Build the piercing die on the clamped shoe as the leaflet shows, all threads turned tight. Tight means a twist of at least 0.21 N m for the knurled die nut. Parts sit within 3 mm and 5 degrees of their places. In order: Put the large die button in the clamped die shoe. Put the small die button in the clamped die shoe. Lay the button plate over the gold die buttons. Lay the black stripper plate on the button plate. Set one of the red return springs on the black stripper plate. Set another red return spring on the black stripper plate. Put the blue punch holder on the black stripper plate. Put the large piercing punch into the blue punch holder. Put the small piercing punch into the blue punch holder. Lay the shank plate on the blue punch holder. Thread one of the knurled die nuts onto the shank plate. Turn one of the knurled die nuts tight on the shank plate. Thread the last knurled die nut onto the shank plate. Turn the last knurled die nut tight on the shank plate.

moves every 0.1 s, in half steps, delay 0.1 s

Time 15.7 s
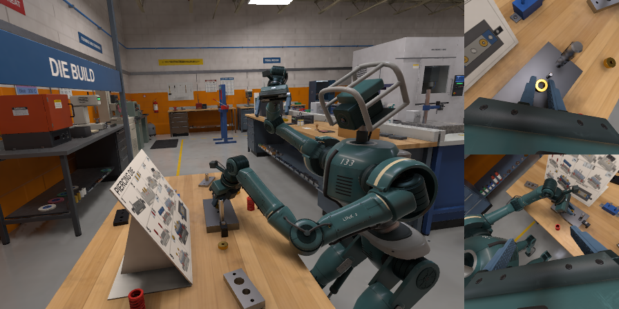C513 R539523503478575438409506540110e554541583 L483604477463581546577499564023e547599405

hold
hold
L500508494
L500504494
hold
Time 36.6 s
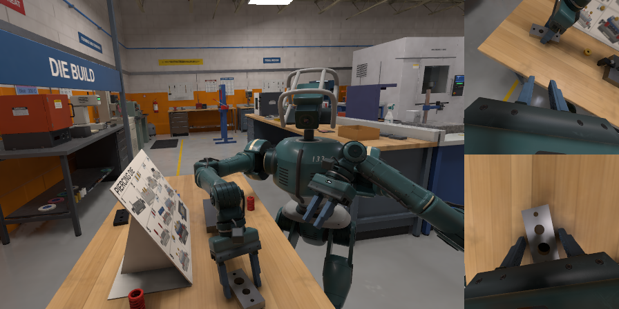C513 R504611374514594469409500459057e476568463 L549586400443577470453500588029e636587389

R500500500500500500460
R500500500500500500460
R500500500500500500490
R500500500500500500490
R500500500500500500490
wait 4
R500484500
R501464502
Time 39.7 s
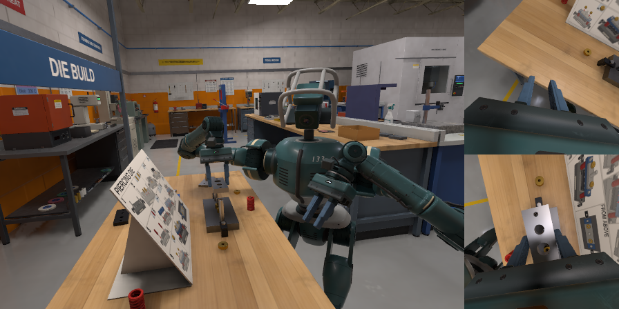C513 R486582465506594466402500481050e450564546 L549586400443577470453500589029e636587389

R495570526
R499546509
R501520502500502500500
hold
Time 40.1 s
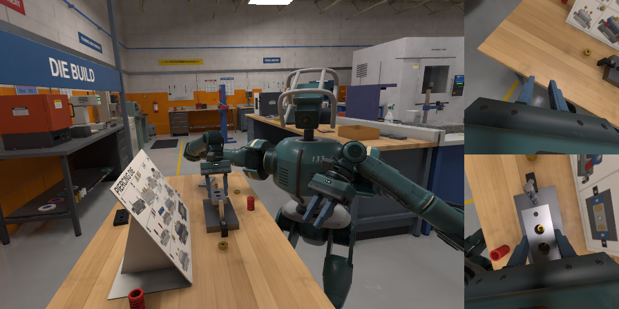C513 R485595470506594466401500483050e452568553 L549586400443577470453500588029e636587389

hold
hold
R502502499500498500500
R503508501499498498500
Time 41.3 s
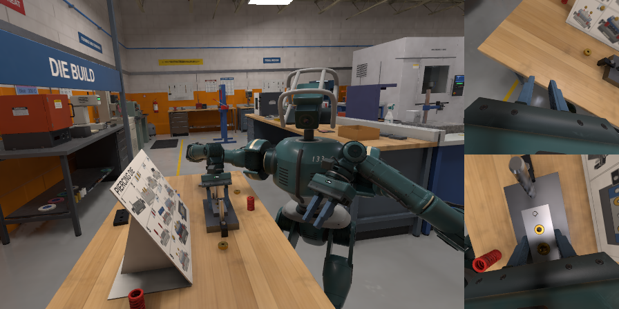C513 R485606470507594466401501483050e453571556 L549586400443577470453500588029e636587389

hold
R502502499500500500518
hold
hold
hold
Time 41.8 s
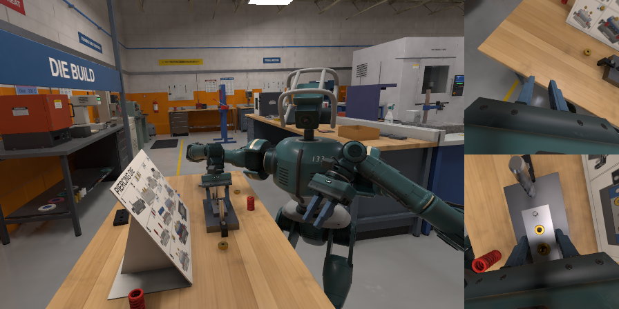C513 R485606470507594466401501483064e453571556 L549586400443577470453500588029e636587389

hold
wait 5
R498500501
Re499506496
Re498510494
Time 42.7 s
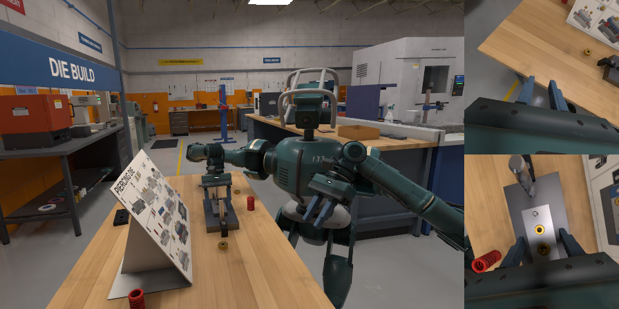C513 R485606470507594466401501483068e453571556 L549586400443577470453500588029e636587389

hold
Re497510493
Re498510494
Re497512493
Re497512493
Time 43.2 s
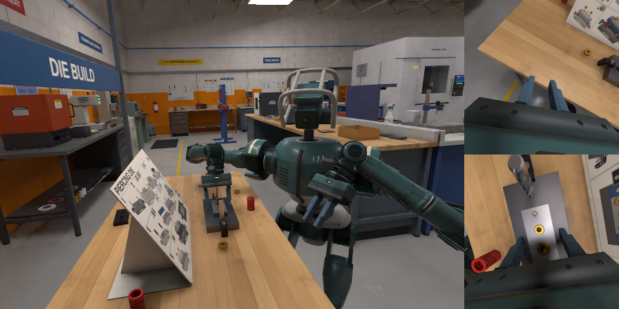C513 R485606470507594466401501483068e453572556 L549586400443577470453500588029e636587389

Re497512493
Re497512493
R500500500501500502500e493544481 Le501500502
Re492554478
R501502502502500499500e493560475
Re495562481
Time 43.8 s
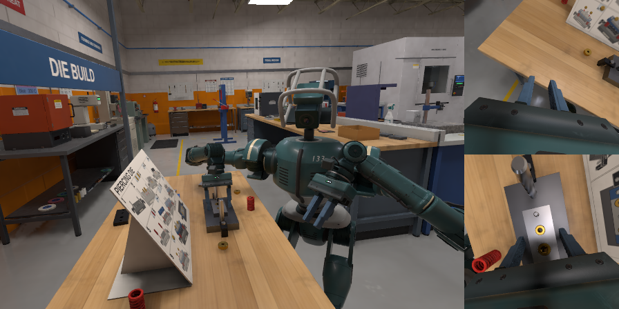C513 R486606470507594467402501482068e452578553 L549586400443577470453500588029e635587389

Re498556477
R496494501500502500500e498538484
R494484502500504500500e498516488
R485472510501514502500
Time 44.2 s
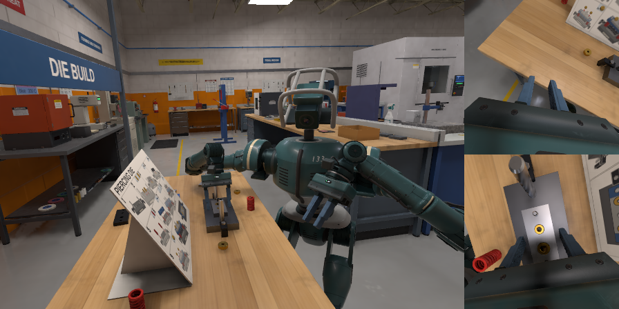C513 R485604470507594467401501484068e451586549 L549586400443577470453500588029e635587389

R472466517503524501500
R462466523504534500500
R456468525504538500500
R457474527504538500500
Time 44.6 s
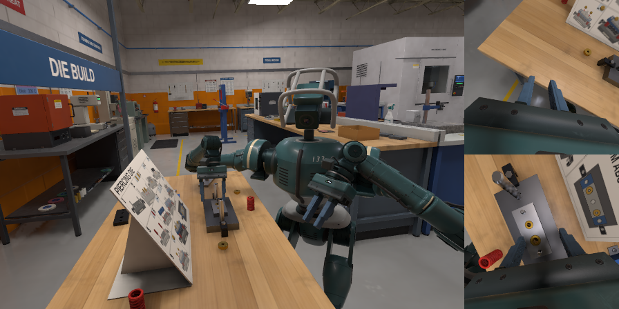C513 R478597474499595468400501506068e452580554 L549586400443577470453500588029e635587389

R458478524504538500500
R458484524506540500500
R458486524504540500500
R458488524504538499500
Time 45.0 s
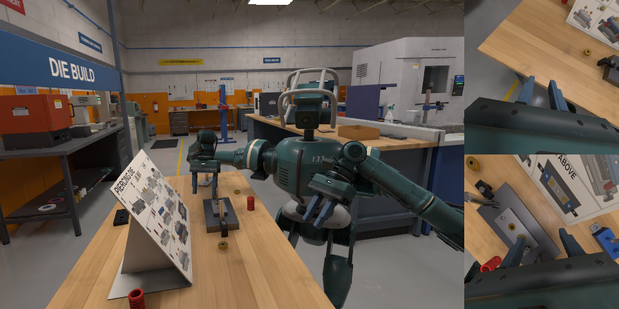C513 R469594479491596473406501534068e455573560 L549586400443577470453500588029e635587389

R460486524504538499500
R460488524504538499500
R460488524504540499500
R460488524504540499500
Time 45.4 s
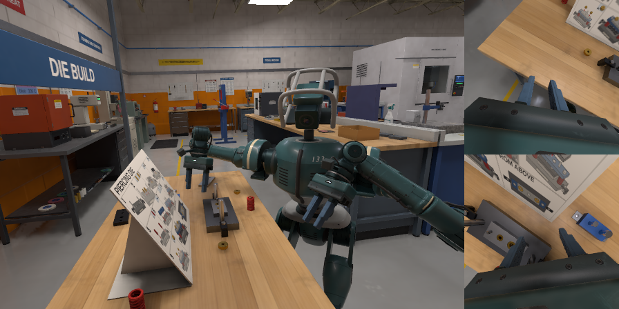C513 R460591484486597479419501559068e458566565 L549586400443577470453500588029e635587389

R460488524504538499500
R458490524504538499500
R460490524503538497500e516466513
R462490523503538497500e523448515
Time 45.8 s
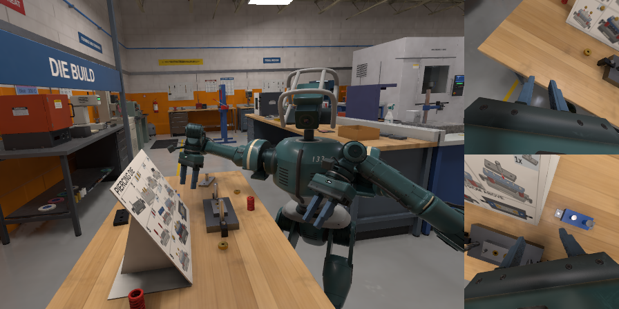C513 R452589489483598486438501579068e460562568 L549586400443577470453500588029e635587389

R462488523503540497500e526438514
R462488523503538497500e528440511
R461488521503538497500e519454506
R463488520501538497500e513468500
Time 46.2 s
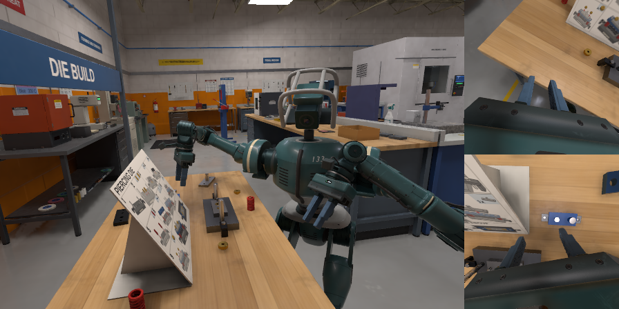C513 R443586494483598493463501593068e465550570 L549586400443577470453500588029e635587389

R463490520501538497500e506482498
R462494519501538497500
R461494517500540496500
R463496514500540496500
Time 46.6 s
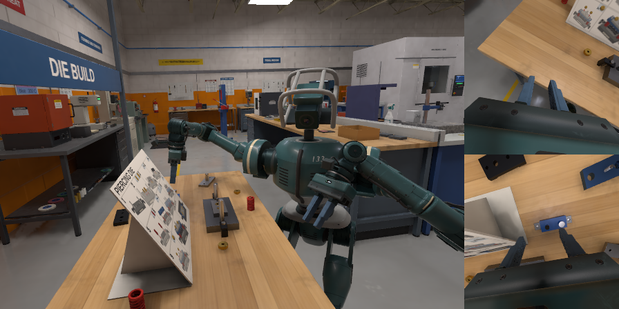C513 R435585498485599498491501600068e466546569 L549586400443577470453500588029e635587389

R462498512500538496500
R463502510501538497500
R464506507499538498500
R463508503499538496500
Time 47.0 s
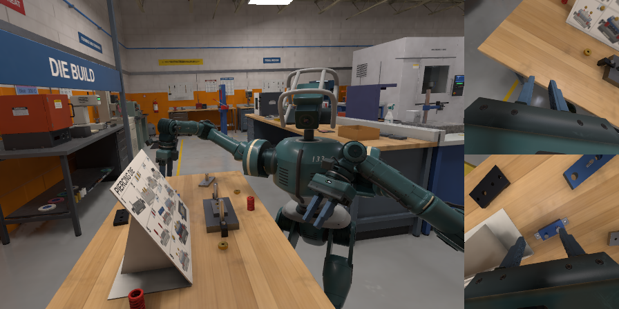C513 R428585500488599502519500598068e465544566 L549586400443577470453500588029e635587389

R461510500499540496500
R462514495499540496500
R464516490499538496500
R463518486497538497500
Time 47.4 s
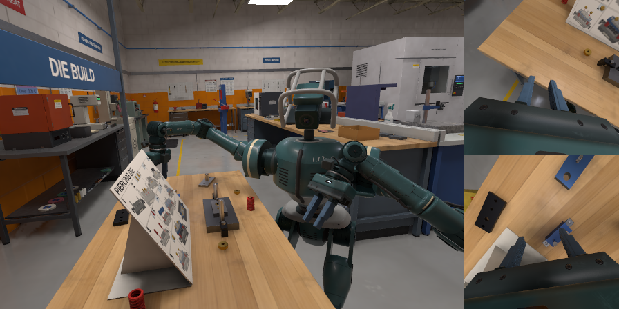C513 R420588500493600504546500589068e463541560 L549586400443577470453500588029e635587389

R461520481497538499500
R460524474497538497500
R460526472497538497500
R458530467497538497500
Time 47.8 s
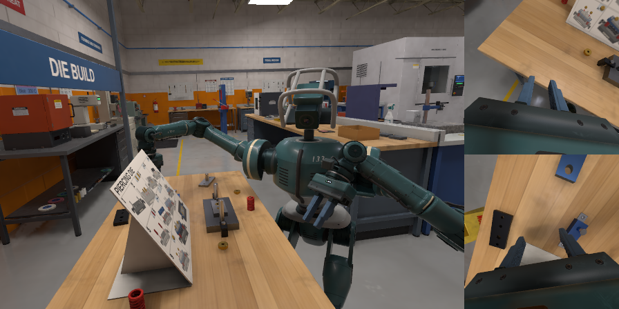C513 R411592495496600504569500572068e460538551 L549586400443577470453500588029e635587389

R458532462495538498500
R458532456496538500500
R454532453496538500500
R451530444497538497500
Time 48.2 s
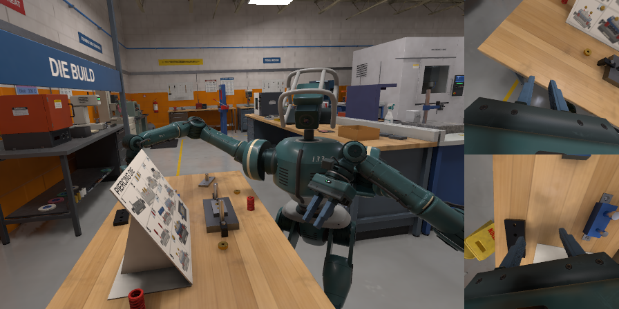C513 R402599486499600502586500550068e456538537 L549586400443577470453500588029e635587389

R450530436495534498500
R456524433496526500500
R467516446498518501500
R481508467
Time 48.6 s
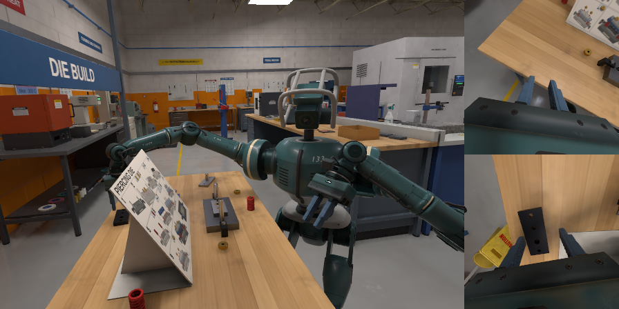C513 R393603474501600500595499532068e453542518 L549586400443577470453500588029e635587389

hold
R497500499498500501500
hold
hold
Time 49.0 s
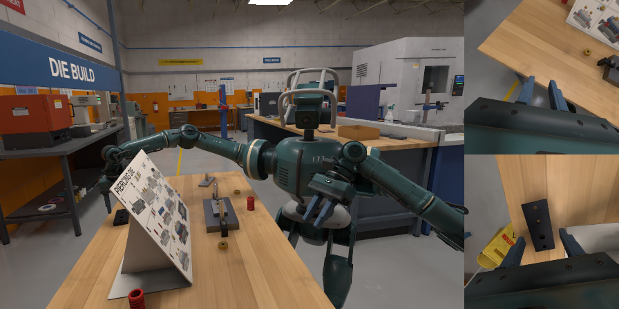C513 R392604472500600500595500531068e453544515 L549586400443577470453500588029e635587389

R499506503
R497514508500502500500
R497526508500504500500
R498534505
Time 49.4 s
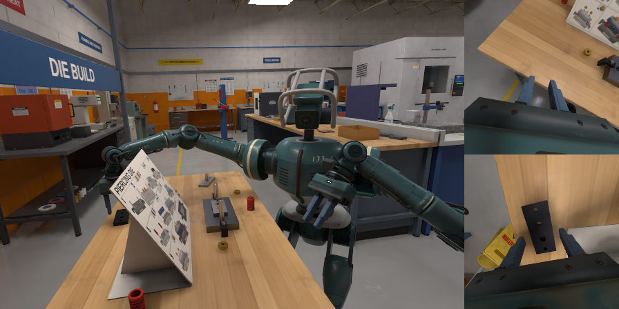C513 R391607473500600500596500530068e452544516 L549586400443577470453500588029e635587389

R499532503
R501524502
R500514500
hold
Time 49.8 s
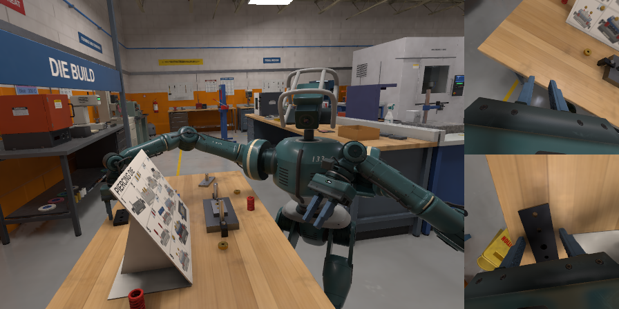C513 R391612474500600500596500529068e452546516 L549586400443577470453500588029e635587389

hold
hold
R500500500501500502460
R500500500501500502460
R500500500500500500460
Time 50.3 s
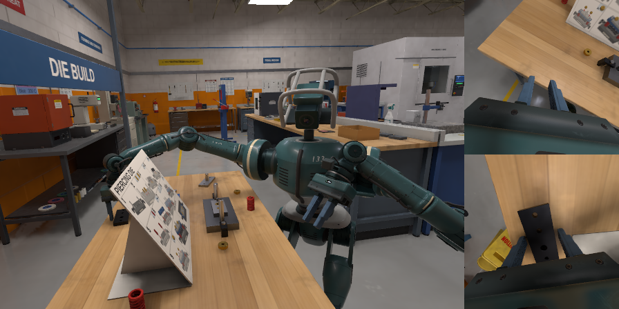C513 R391612474499600500596501529054e452546517 L549586400443577470453500588029e635587389

R500500500500500500460
R500500500500500500490
R500500500500500500490
R500500500500500500490
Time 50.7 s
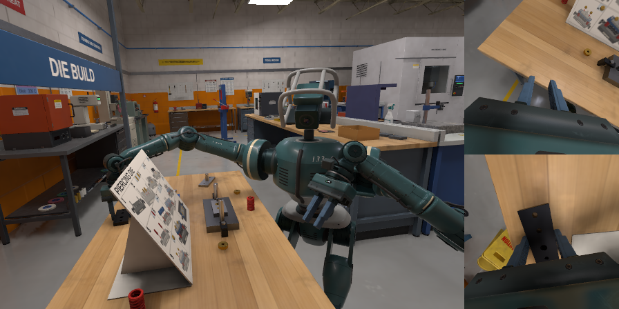C513 R391612474499600500596501529050e452546517 L549586400443577470453500588029e635587389

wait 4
R501486502
R505472509500504500500
R523456526500512500500e509472548
R543448546500518500500e514464582
R555450554498516501500
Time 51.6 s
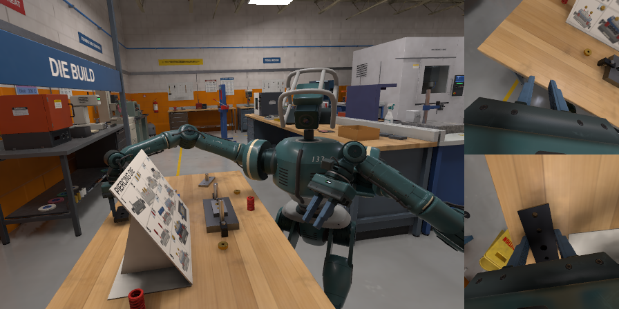C513 R394607477500600500597500524050e453541526 L549586400443577470453500588029e635587389

R555460556500512500500
R557468555
R559472555
R569472557500494500500
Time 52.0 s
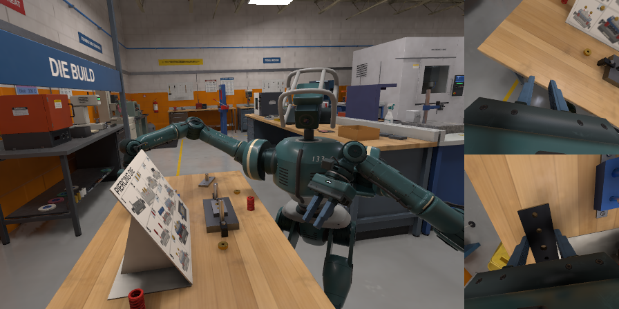C513 R406600489500600500599500517050e458537545 L549586400443577470453500588029e635587389

R574474560500488500500
R577478556500478500500
R576482548502472499500
R572486539502466499500
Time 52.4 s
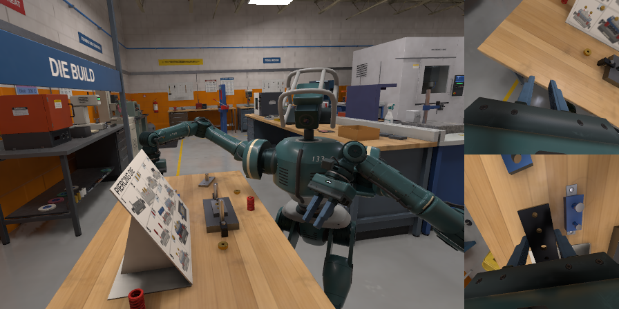C513 R421596500499600499596501528050e465540563 L549586400443577470453500589029e636587389

R566488533502464499500
R558490523501462497500
R551492515501460497500
R544494509502460499500
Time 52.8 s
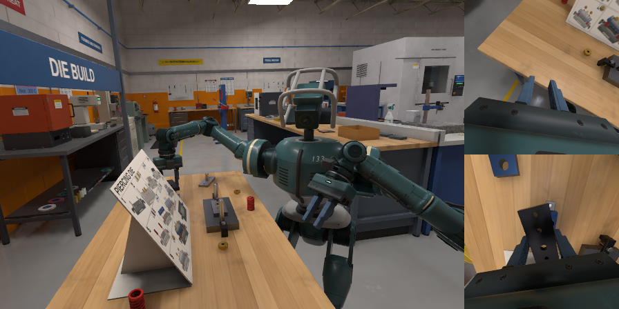C513 R434595505500600499585500552050e472540572 L549586400443577470453500588029e635587389

R539494507500462500500
R535494502500462500500
R530494499500462500500
R526496496502460499500
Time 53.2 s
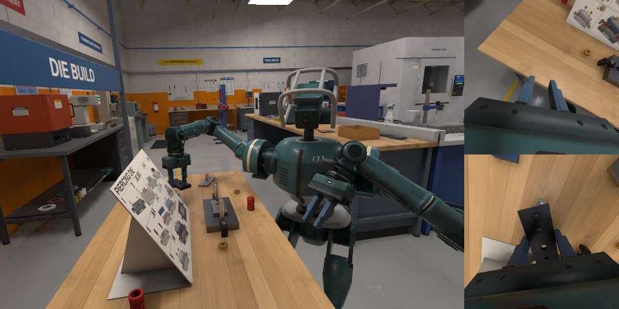C513 R442594506500600499567501574050e474541575 L549586400443577470453500588029e635587389

R523496493501462497500
R522496492499462498500
R520496490500462500500
R518496491500462500500
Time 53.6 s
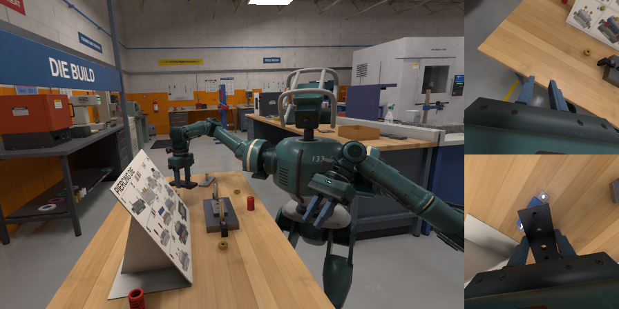C513 R447594505500600499544500590050e473543575 L549586400443577470453500588029e635587389

R515498490500462500500
R515496488500462500500
R517496487500462500500
R517496487499460498500
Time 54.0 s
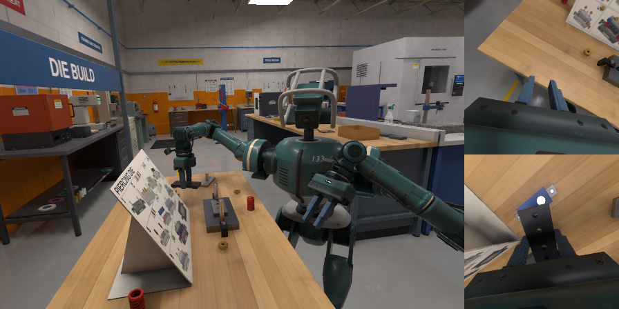C513 R450594503500600500517500599050e471545574 L549586400443577470453500588029e635587389

R515498488499460498500
R515496488500462500500
R515496488500462500500
R515496488500462500500
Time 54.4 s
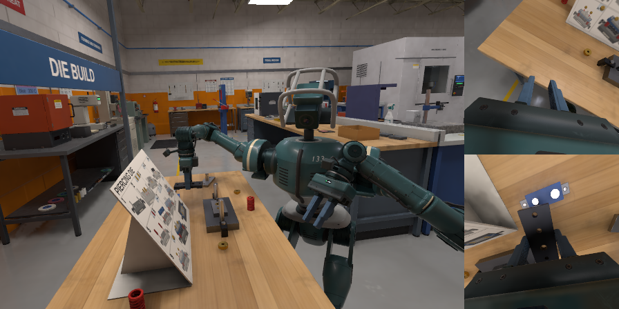C513 R453594500500600500489500599050e468549573 L549586400443577470453500588029e635587389

R515498488500462500500
R515498488502462499500
R515496488500462500500e487510488
R512496487500462500500e495496491
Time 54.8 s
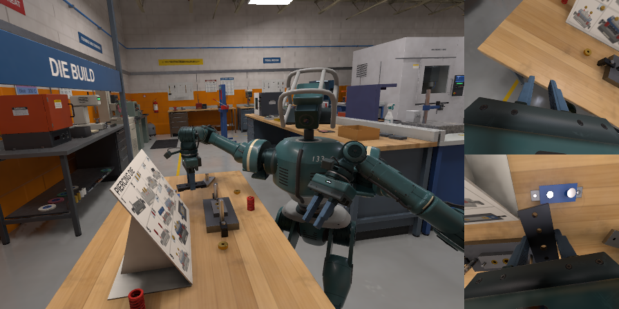C513 R456594497500600500461500592050e465552571 L549586400443577470453500588029e635587389

R514496486500462500500e493498492
R514496486500460500500e489504489
R511496485500460500500e496488489
R511496483500462500500e497482486
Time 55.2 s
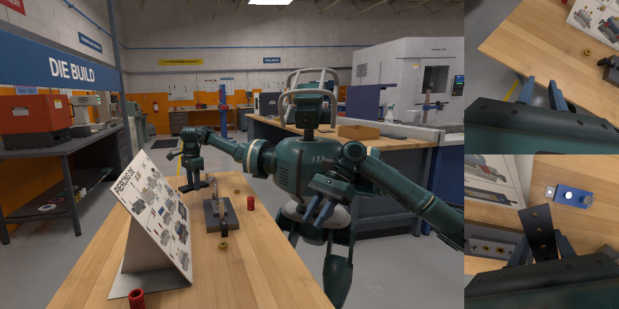C513 R459594495500600500437500577050e464551568 L549586400443577470453500588029e635587389

R512496481500462500500e491490482
R510496477499462498500e488494479
R510496475499462498500
R510496470500462500500
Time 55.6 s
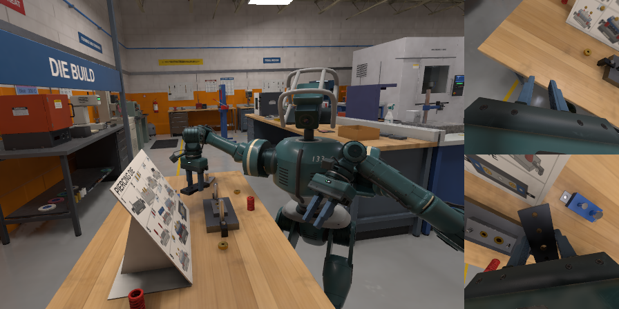C513 R461594491500600500418500557050e462548564 L549586400443577470453500588029e635587389

R513494465500460500500
R512494459500460500500
R516494451499460498500
R520496445500462500500
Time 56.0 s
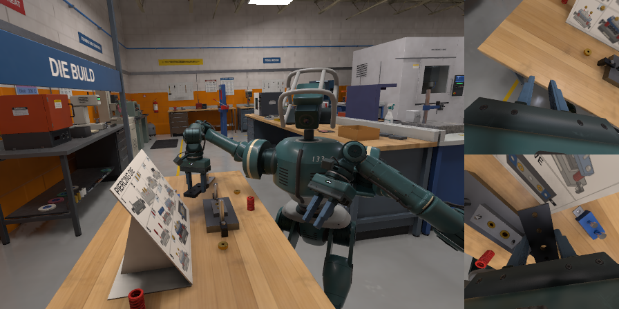C513 R464593483500600500405500531050e462539556 L549586400443577470453500588029e635587389

R527498443500462500500
R544502451499462498500
R557508464497464499500
R567510479498468501500
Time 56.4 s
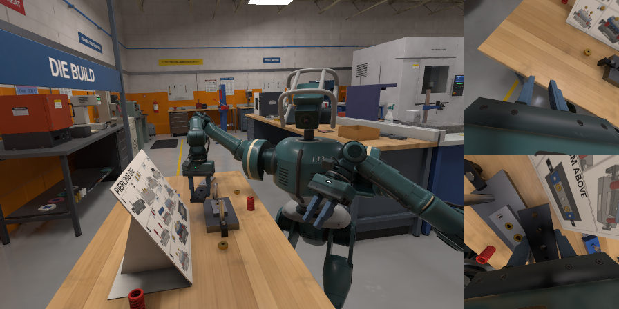C513 R471594472500600501400500504050e462530545 L549586400443577470453500588029e635587389

R567510492500472500500
R558506500499480498500
R541504502499486498500
R522500502500492500500
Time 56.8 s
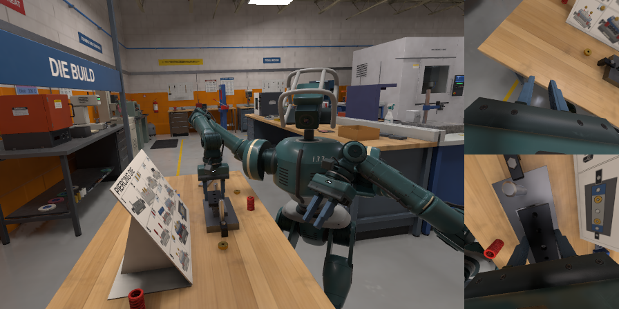C513 R483596470500600500401500486050e464527541 L549586400443577470453500588029e635587389

hold
hold
hold
R498502501497502499500
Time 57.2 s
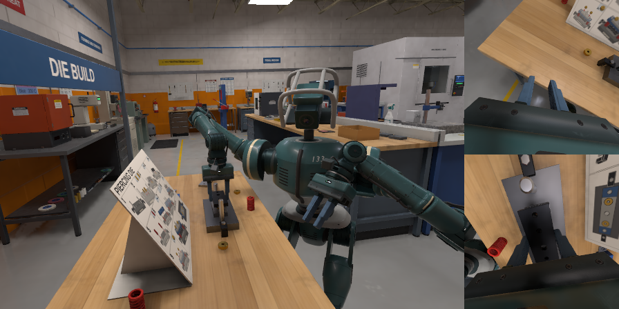C513 R485596471500600500401500483050e464527540 L549586400443577470453500588029e635587389

R497508503496504500500
R497516503
R499520503
R500520500500500500500
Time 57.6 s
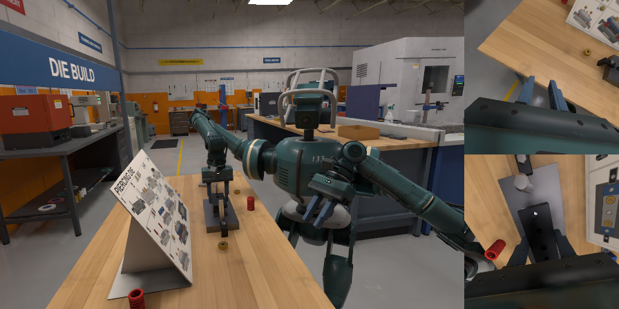C513 R484600471500600498401500485050e463528541 L549586400443577470453500588029e635587389

R500516500
R500508500
hold
hold
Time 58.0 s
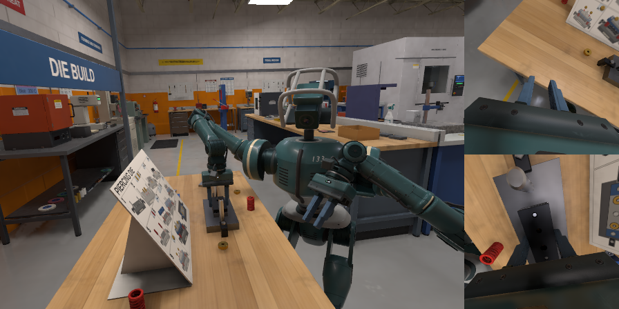C513 R484602471500600498401500485050e462529541 L549586400443577470453500588029e635587389

hold
R500502500500500500512
hold
hold
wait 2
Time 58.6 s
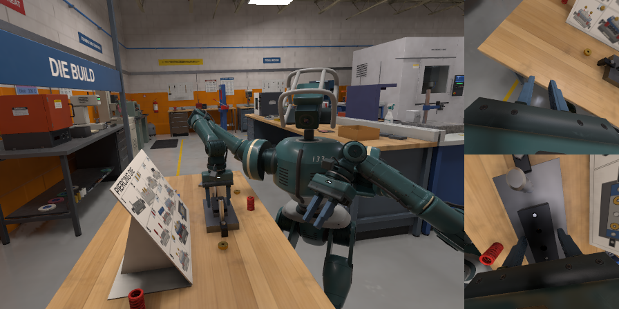C513 R484603471500600498401500485062e462529541 L549586400443577470453500588029e635587389

hold
R500484500 L489494515500504500521
R496466501496502500500 L473486531500510500500
R478442510487506499500e496534557 L458478552500516500500
R458424520478510498500 L449474564500520500500e440458488
R439420530471512496500 L454476558500520500500e450454493
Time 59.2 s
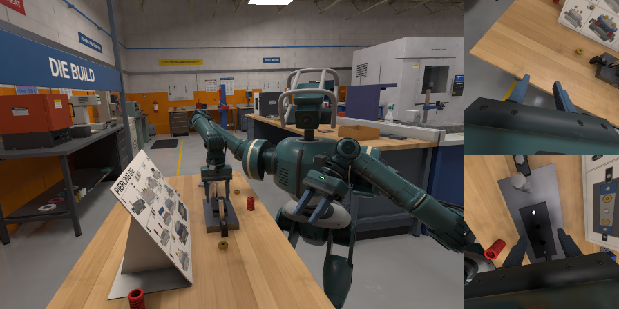C513 R482594472501600492401500488062e462535551 L543583408441577475461500592050e625583387

R428426536469514497500 L467482542500514500500
R423432540468514499500 L481490522500508500500
R423436540470512501500
R435450533477510500500 L500500500
